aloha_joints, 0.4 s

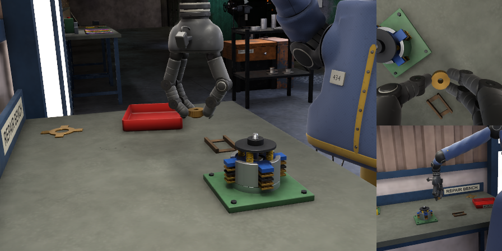R joints 144 -1 -132 93 -43 51 -122, 742 130 139, 1 0 -100, 60 -80 0, 25, tips 0 -24 177, 15 23 178, -15 23 178. Torso joints 466. Base. Camera 1172 902 347, -45 -85 -27, -88 48 -4
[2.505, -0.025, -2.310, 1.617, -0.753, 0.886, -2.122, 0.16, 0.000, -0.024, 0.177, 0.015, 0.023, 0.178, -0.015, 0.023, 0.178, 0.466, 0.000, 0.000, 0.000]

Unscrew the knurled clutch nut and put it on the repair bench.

[2.372, 0.056, -2.267, 1.676, -0.861, 0.723, -1.991, 0.06, 0.000, -0.009, 0.171, 0.015, 0.014, 0.174, -0.015, 0.013, 0.175, 0.465, 0.000, 0.000, 0.000]
